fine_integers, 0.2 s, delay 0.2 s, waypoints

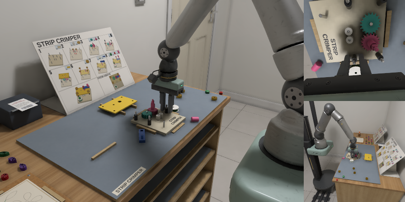R 479 -89 39, 0 0 -100, 100 0 0, 22. Base. Camera 23 670 486, 51 -74 -43, -82 -57 1
47929,-8898,3909,-22213,-22191,27,2160,0,0,0

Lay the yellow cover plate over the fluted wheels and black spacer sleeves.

47929,-8898,5409,-22218,-22171,-27,2062,-1,-35,0
